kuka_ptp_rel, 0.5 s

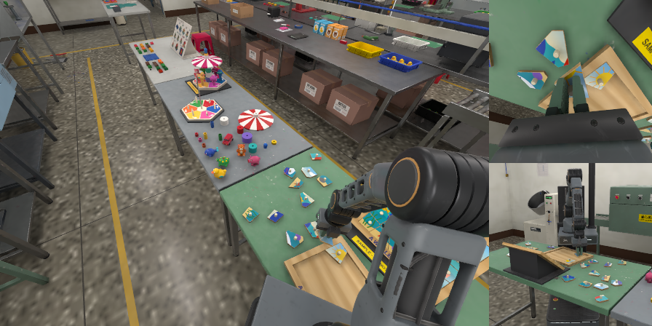R joints -7 29 128 1 23 -3, 407 45 84, 0 1 -100, 16 -99 -1, 11. Torso joints 548. Base. Camera 13 197 776, 63 26 -74, 38 -92 0

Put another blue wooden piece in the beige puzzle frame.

PTP_REL {A1 15.22, A2 -2.15, A3 8.55, A4 0.03, A5 -6.30, A6 -34.80}
GRIP(0.0)
